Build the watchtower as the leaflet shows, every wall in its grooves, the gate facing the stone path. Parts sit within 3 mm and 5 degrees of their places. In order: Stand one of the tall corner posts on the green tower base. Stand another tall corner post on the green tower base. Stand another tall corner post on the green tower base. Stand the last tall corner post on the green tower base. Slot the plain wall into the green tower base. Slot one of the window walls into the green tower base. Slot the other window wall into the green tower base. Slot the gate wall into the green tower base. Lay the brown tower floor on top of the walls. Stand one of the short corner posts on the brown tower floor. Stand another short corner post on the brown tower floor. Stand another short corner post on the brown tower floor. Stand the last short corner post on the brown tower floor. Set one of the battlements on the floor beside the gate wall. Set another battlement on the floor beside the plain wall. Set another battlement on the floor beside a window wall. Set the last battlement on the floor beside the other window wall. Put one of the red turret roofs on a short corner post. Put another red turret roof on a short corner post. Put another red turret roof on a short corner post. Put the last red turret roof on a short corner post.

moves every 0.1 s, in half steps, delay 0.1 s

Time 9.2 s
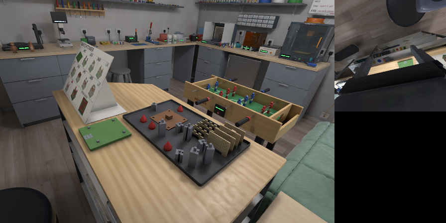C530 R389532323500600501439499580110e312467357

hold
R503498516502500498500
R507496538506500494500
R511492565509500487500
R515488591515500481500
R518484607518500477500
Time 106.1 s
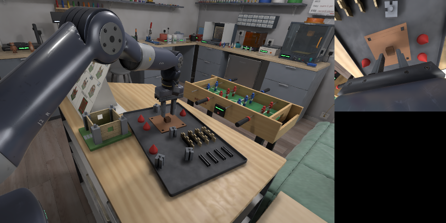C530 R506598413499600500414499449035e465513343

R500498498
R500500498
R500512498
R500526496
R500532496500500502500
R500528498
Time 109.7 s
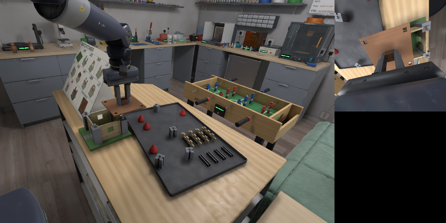C530 R460577394500600499420499440023e439481322

R438518472
R465524483500498500500
R485518493
R496506496
hold
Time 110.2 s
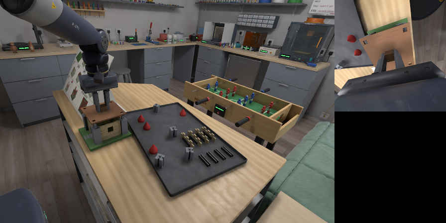C530 R446582388499600499422499438023e433478318

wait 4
R502498500
hold
hold
hold
R500502498500500502500
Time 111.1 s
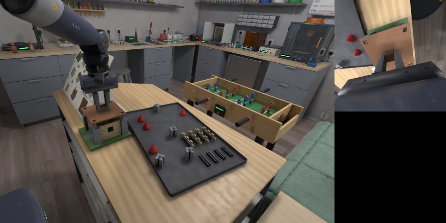C530 R446582388499600499422499438023e433479318

R500506496
R502508496
R502508498
R500510498
R500510498
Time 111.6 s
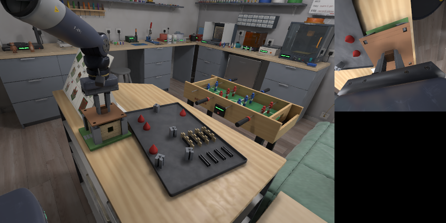C530 R446584388498600499422498438023e434479319

R500510498
R500510498
R500506498
hold
hold
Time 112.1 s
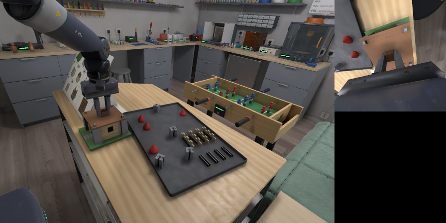C530 R446587388499600499422498438023e434480321

R502500498500500500512
hold
hold
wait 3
R502474498
R510454493
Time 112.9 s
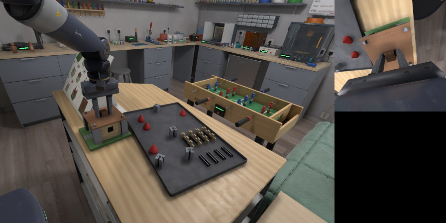C530 R446587388499600499422498438035e434480321

R543454481500508500500
R578472468500516500500
R598488463500520500500
R603500460500522500500
R603506460500524500500
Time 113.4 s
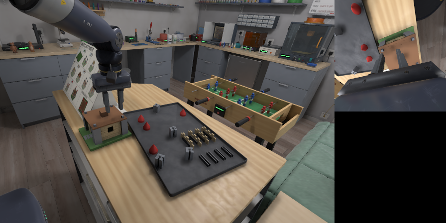C530 R461578383498600499416498445035e438477314

R601510460500526498500
R603512460500528498500
R601512460500528498500
R603514460500528498500
R603514460500526498500
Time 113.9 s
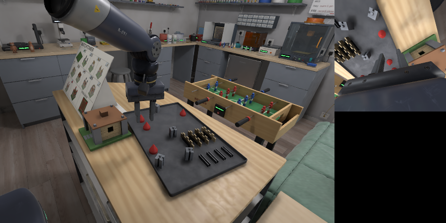C530 R488581373498600499405498468035e450479313

R601516460500526498500
R597518461500524498500
R592524463500522498500
R584530468500518498500
R561534477502512498500
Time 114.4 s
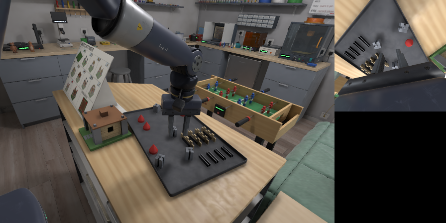C530 R515587363499600500400499491035e464485312

R531532486502506500500
R512520493
R502506498500502498500
hold
R498498498
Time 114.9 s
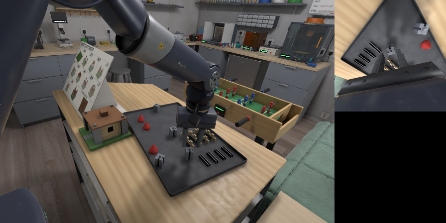C530 R525593360499600500400499497035e471489313

hold
hold
hold
R498498498
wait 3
R498520500
R498540500
R498548500
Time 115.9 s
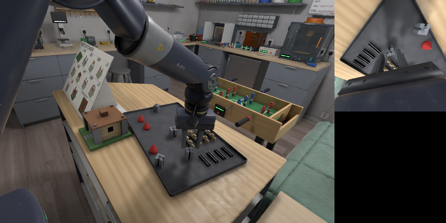C530 R524596360499600500400499497035e471490314

R500540498
R500526498
R500506498500500500500
R498498498
R498498498500500500479
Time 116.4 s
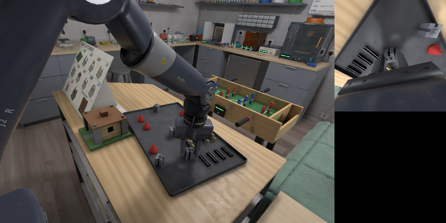C530 R524604360499600500400499497035e474493316

hold
hold
hold
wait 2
R494476500500498500500
R484454505500496500500
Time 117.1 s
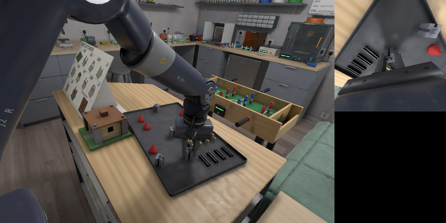C530 R524604360499600500400499497023e474493316

R457442513500492500500
R429444519500488500500
R412448527500484500500
R406458527500482500500
R404468529500482502500
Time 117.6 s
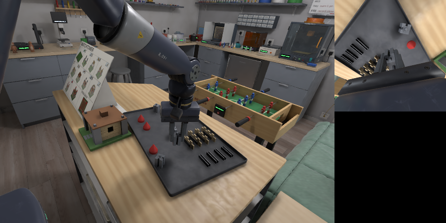C530 R510590364500600500401500488023e462484314

R402472529500482502500
R402474529500480502500
R404474529500480500500
R404476529500480500500
R402476531500478502500
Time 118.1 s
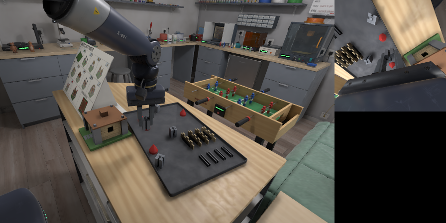C530 R484583372500600499404500471023e447478312

R402476529500478502500
R402476529500480502500
R400474531502480502500
R404478531502482502500
R402482531500482500500
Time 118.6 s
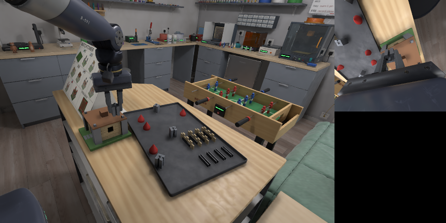C530 R457576381500600499412499452023e436475311

R402488529500482500500
R406502527500484502500
R418514524500488502500
R445528516500492502500
R477532508502494502500
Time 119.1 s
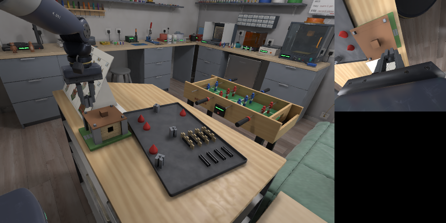C530 R432576389500600499420499440023e427477315

R494522500
R498506498500500500500
hold
hold
hold
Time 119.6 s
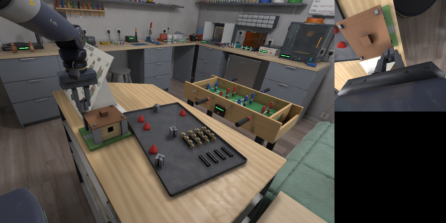C530 R428580390499600499422499438023e426478318

hold
R502498498
R504498498
hold
hold
R500500498
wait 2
R500504498
R500508498500498500500
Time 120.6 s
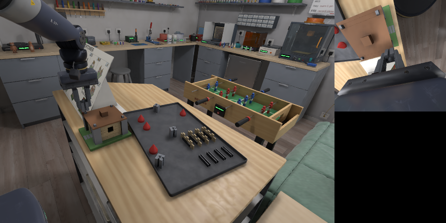C530 R429580390499600499422499438023e427478318

R500508498
R502506498
R502508498
R500508498
R500508498
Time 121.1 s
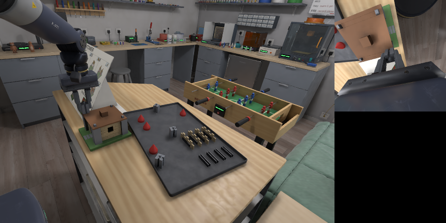C530 R429583390499600499422499437023e427478319

hold
hold
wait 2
R500500498500500500512
hold
hold
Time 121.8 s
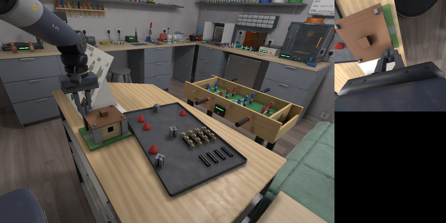C530 R429584390499600499422499437026e427479320

R502498500
hold
hold
hold
R500474498
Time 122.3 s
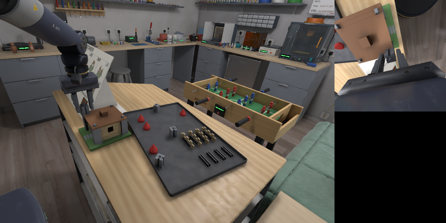C530 R429584390499600499422499437035e427479320

R504450500502502500500
R529442510502510500500
R558452522502520502500
R581476534504530504500
R589502538506534504500
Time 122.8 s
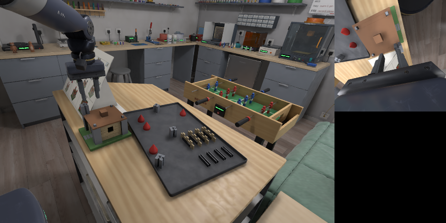C530 R437572394499600501416499446035e429477317

R587514540506536504500
R583516540506538504500
R577518540508538501500
R573518541508538499500
R569516543508536499500
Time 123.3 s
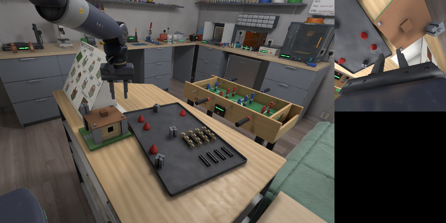C530 R459577405497600507403499478035e439484326

R570516549508538499500
R566516553508538499500
R564516555508536499500
R567516559510538499500
R567520563510538497500
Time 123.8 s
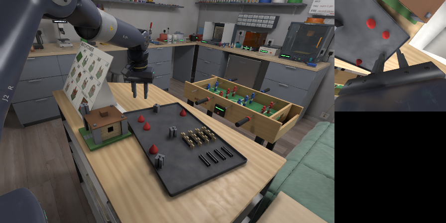C530 R478582420501599514401499513035e448494336

R565528563508534497500
R558536558506530498500
R541540539506522498500
R519536519504512498500
R508520505
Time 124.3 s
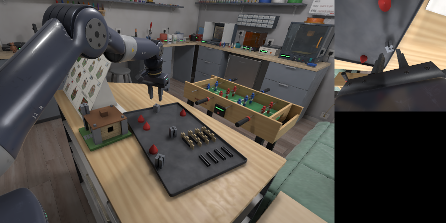C530 R492591435507598518408499539035e456512348

R502504502502502500500
R500498498
hold
R500502498
R498518498
